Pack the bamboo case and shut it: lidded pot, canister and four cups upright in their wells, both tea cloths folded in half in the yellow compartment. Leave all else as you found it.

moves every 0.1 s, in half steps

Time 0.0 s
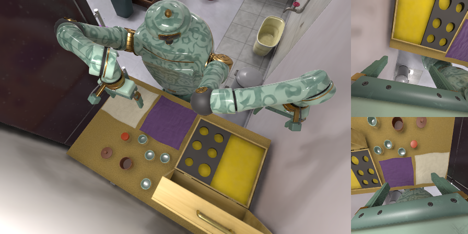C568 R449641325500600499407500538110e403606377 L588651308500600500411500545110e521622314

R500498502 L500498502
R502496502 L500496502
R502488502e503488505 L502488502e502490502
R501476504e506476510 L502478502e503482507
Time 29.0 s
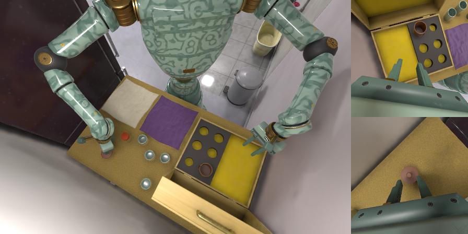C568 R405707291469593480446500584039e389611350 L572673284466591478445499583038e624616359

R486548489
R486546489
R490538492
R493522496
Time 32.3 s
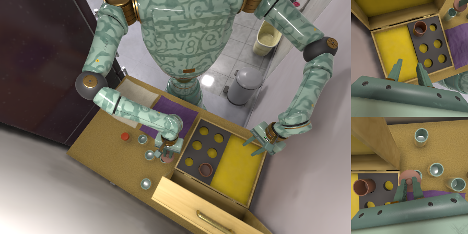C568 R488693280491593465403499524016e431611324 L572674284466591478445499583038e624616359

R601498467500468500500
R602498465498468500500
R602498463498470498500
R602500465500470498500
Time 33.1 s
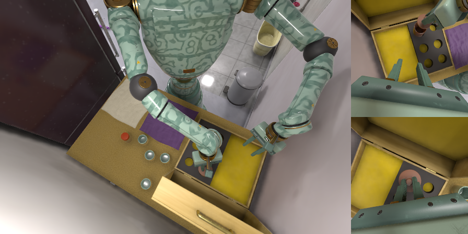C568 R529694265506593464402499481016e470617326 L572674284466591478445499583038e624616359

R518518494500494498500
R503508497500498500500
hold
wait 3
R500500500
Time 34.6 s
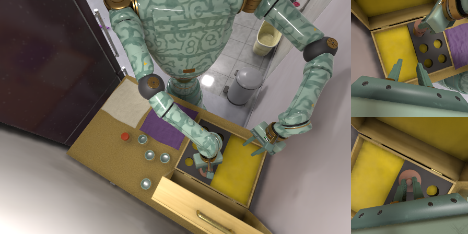C568 R530700265507593465402500479016e476623329 L572674284466591478445499583038e624616359

R500508500
R500510500
R500510500
R500498500
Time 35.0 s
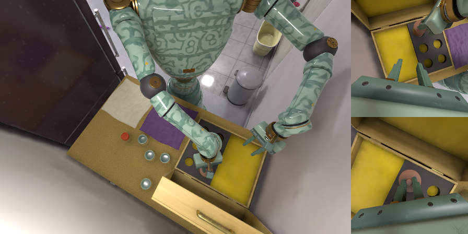C568 R530701265507593464402500479016e478624330 L572673284466591478445500583038e624616359

hold
hold
hold
hold
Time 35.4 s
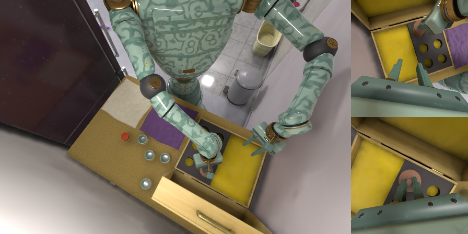C568 R530701264507593464402500479016e477623330 L572674284466591478445499583038e624616359

hold
R498500500500500500511
hold
R500496502
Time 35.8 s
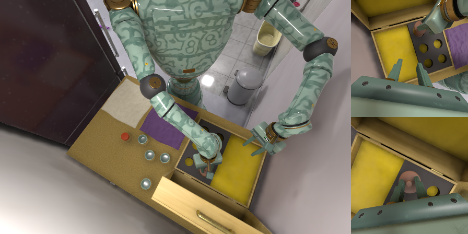C568 R530701264507593464402500479027e477623330 L572674284466591478445499583038e624616359

R498478502
R489460504
R460452516502500500500
R430458530506502501500
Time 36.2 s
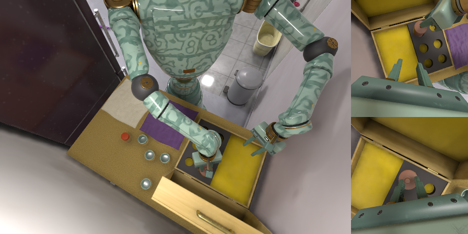C568 R527695266507593465402500479027e468618325 L572674284465591478445499583038e624616359

R407474539508504502500
R398490543510502502500
R396500545510502502500
R396502545510502502500
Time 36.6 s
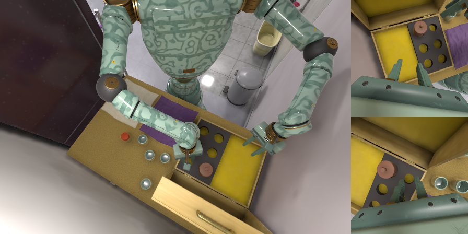C568 R506692275506595470402500481027e444611322 L572674284465591478445499583038e624616359

R394500544510504502500
R394500546510504502536
R394500544510502502500
R394502544512502503500e406494535
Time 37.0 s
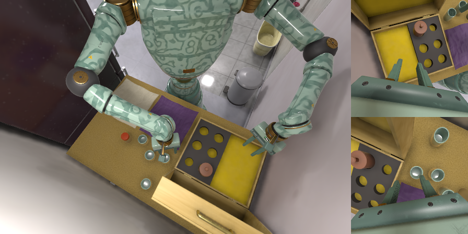C568 R484692285504597476401500483064e423607326 L572674284465591478445499583038e624616359

R396502545512502503500e411494540
R394502546510502502500
R394500546510504502500
R394500546510504502500
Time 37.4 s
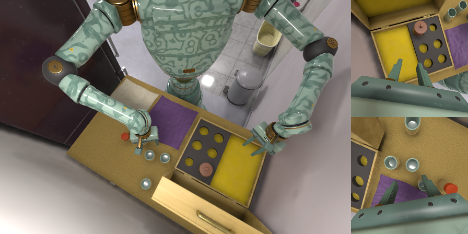C568 R461692295503599483401500485063e404605336 L572674284465591478445499583038e624616359

R396502545510502502500
R396502545512502503500
R398500545510504502500
R405502541510504502500
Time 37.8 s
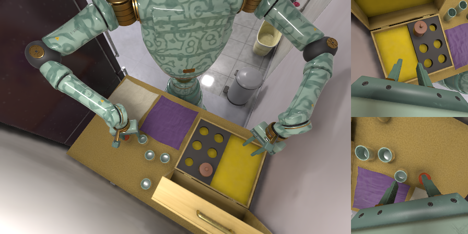C568 R439692304502599490401500488063e389603350 L572674284465591478445499583038e624616359

R432512530
R462520514
R485516505502500502500
hold
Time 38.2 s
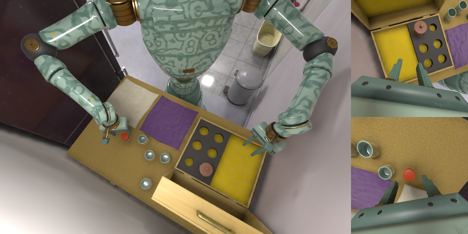C568 R429695309501600493401500488063e384603356 L572674284466591478445499583038e624616359

hold
hold
hold
R500514500
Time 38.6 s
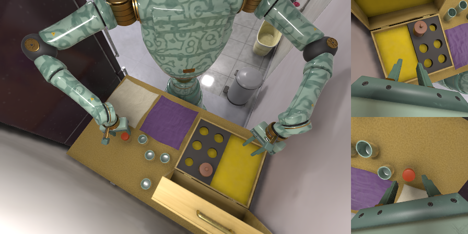C568 R429696309501600493401500488063e385603355 L572673284466591478445499583038e624616359

R502532498
R502546498
R502552498500500498500
R500548498
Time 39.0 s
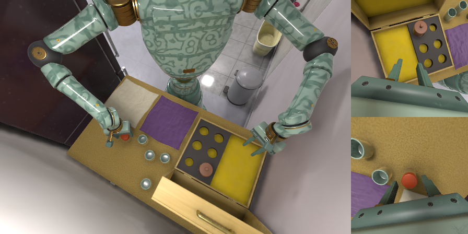C568 R429704308501600494401500488063e387607352 L572674284466591478445499583038e624616359

R500534498500500500500
R502518500
hold
hold
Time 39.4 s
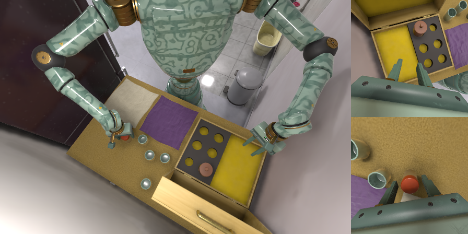C568 R430709308501600494401500488063e389610351 L572673284466591478445499583038e624616359

R498498502500500500468
hold
hold
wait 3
R502496500
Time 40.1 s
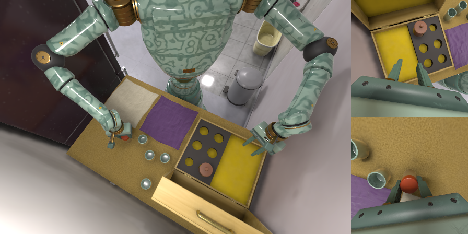C568 R429709308501600494401500488040e389609351 L572674284466591478445499583038e624616359

R500478500
R502456502
R512432501
R530420492
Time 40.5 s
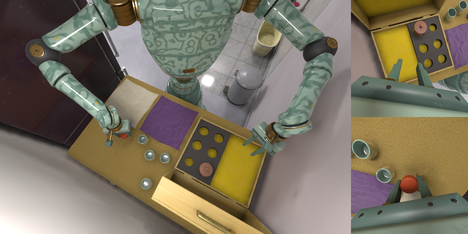C568 R431698308501600494401500489040e387606353 L572673284466591478445499583038e624616359

R562442479
R589472466
R603492461e570500425
R605498460
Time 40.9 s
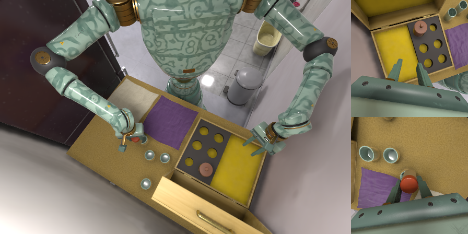C568 R450693300500600494401500488040e396604342 L572674284466591478445499583038e624616359

R603498459
R603498461
R603498461498498498500
R603498461
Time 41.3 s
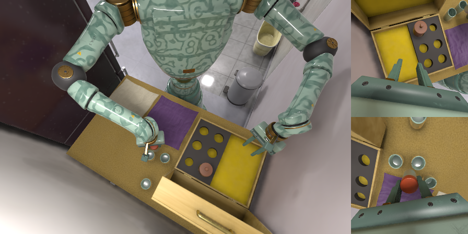C568 R472693291501600494401500488040e414606329 L572674284466591478445500583038e624616359

R603500461
R603498461
R603498461500500500500
R603500461
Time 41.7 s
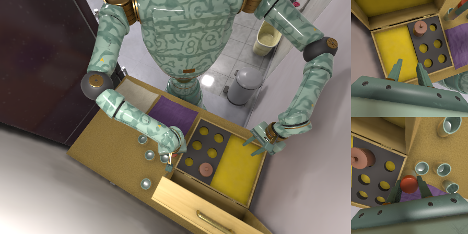C568 R495693282501600495401500488040e436609322 L572674284466591478445500583038e624616359

R598504462
R587510466
R558524478
R525532489
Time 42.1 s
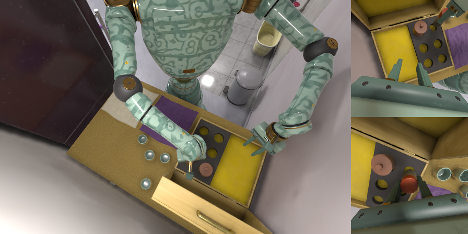C568 R511696276501600494401500488040e459614322 L572674284466591478445499583038e624616359

R503524495
hold
R500498502500498500500
R500498502
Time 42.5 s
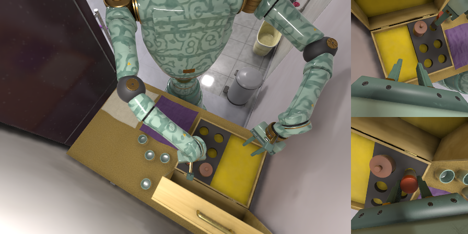C568 R511698275501600494401500487040e461616323 L572674284466591478445499583038e624616359

hold
hold
R498504502
R500508502
R500510502
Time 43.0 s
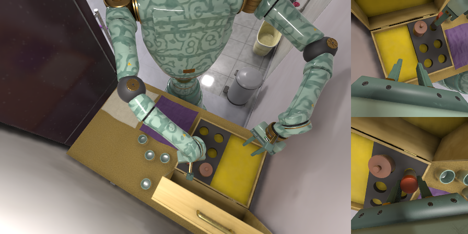C568 R511700276501600494401500487040e461617323 L572674284466591478445499583038e624616359

R498510502
R498510500
R498510500
R500510502
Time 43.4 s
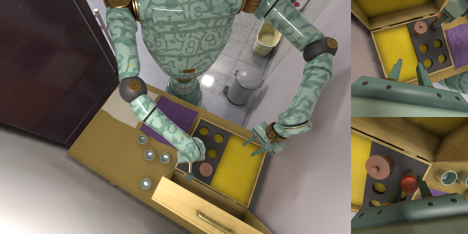C568 R511702275501600494401500487040e462619324 L572674284466591478445499583038e624616359

R500510502
R500510500
R500510500
R500510502
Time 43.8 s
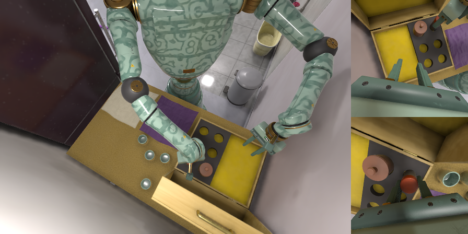C568 R511705276501600494401500487040e463620325 L572674284466591478445499583038e624616359

R500510502
R500510500
R500510500
R500510502
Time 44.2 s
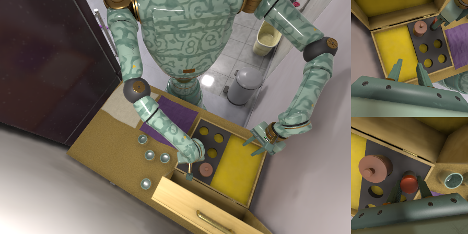C568 R511707276501600494401500487040e464622325 L572674284466591478445499583038e624616359

R500510502
R500498500
hold
hold
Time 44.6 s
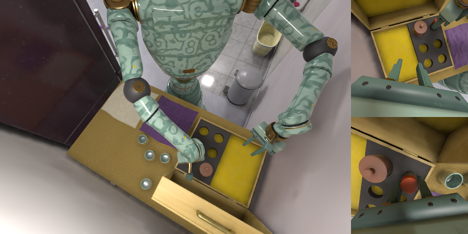C568 R511707276501600494401500487040e464622325 L572674284466591478445499583038e624616359

hold
hold
hold
R500500502500500500511
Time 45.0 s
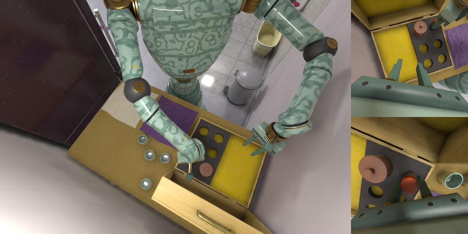C568 R511707275501600494401500487040e464622325 L572674284466591478445499583038e624616359

hold
hold
hold
R498488500
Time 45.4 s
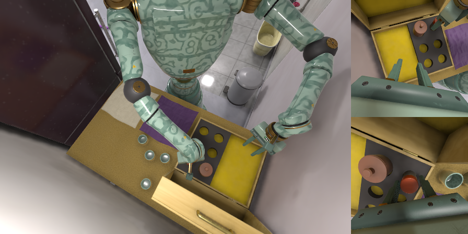C568 R511707276501600494401500487051e464622325 L572674284466591478445499583038e624616359

R498470500
R491448504
R479428514498498500500
R454434525494496499500
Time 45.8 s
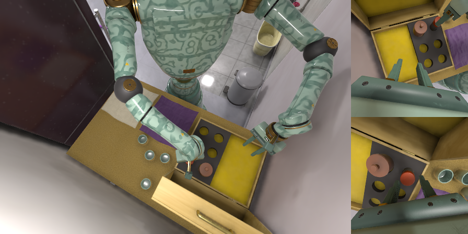C568 R509697277501600493401500486051e456614322 L572674284465591478445499583038e624616359

R428464539492496498500
R412488548492494498500
R408496554492494498500
R408500555490494498520
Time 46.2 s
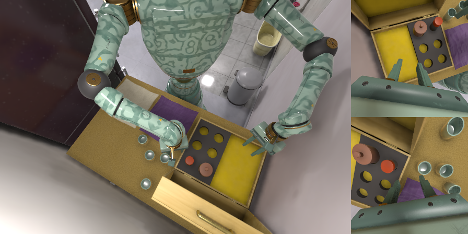C568 R492692287503599487402501482051e432607323 L572674284465591478445499583038e624616359

R408500554490494498500
R406500553492494498500
R407498551492492498500
R409500552490492500500
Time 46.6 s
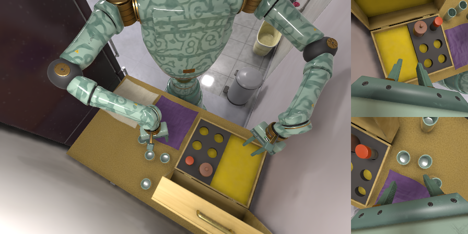C568 R472692298506598480403501477071e410603331 L572674284465591478445499583038e624616359

R408500554490494500500
R414508549492494498500
R422522540492494498500
R441536526
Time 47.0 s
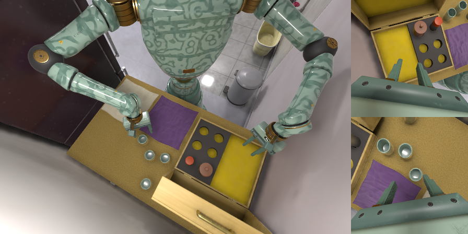C568 R454694309508596473404501472071e392603346 L572673284465591478445499583038e624616359

R472540506
R495530497500500500500
R501514496
hold
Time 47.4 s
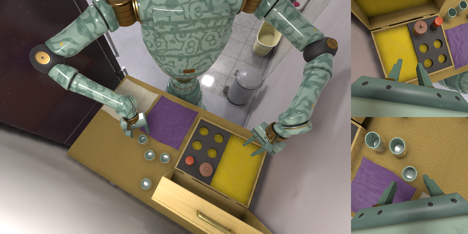C568 R450701309509596473404501472071e391606347 L572674284466591478445499583038e624616359

hold
hold
R503514497
R504530493
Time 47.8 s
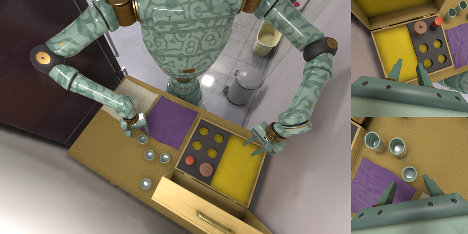C568 R450702309509596473404501472071e392607347 L572673284466591478445499583038e624616359

R505544489498500502500
R503550484
R503546486
R504532491500498500500
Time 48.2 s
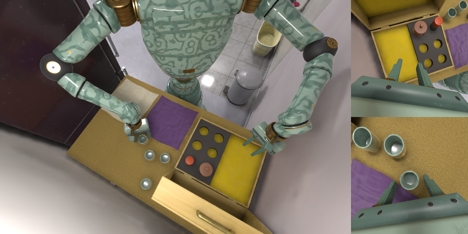C568 R451712306508596472404500472071e396613343 L572674284466591478445499583038e624616359

R503516497
hold
hold
R500498500500500500469
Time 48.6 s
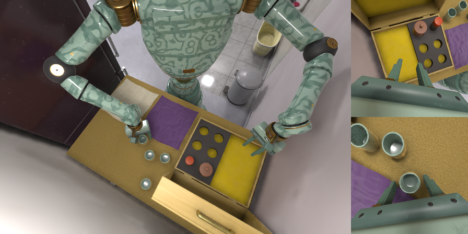C568 R451714305508596472404500471071e397614343 L572673284466591478445499583038e624616359

hold
hold
hold
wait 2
R500496502
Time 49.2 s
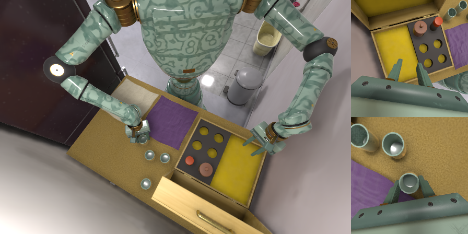C568 R451714305508596472404500471048e397614343 L572674284466591478445499583038e624616359

R496478507
R499458512
R520440513
R545434508
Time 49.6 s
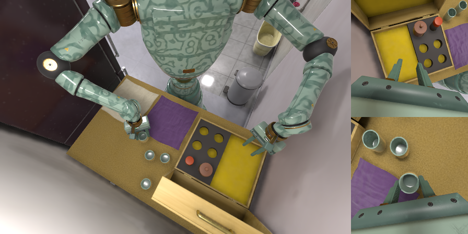C568 R454704307508596472404500471048e395610344 L572673284466591478445500583038e624616359

R577454494
R600482481500498500500
R610498473
R612500474
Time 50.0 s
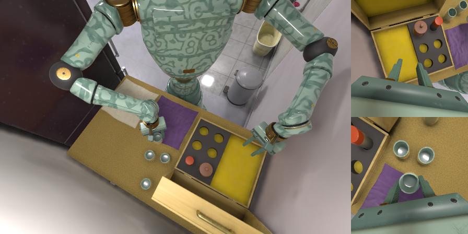C568 R475701303508596473405499470048e408610333 L572674284466591478445499583038e624616359

R610498477
R608498477500498498500
R610498475
R610500475
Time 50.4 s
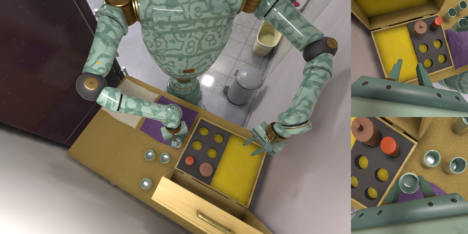C568 R499701297508596473405500469048e429613324 L572674284466591478445500583038e624616359

R608500477498498500500
R608498477
R608498475500498500500
R608498475
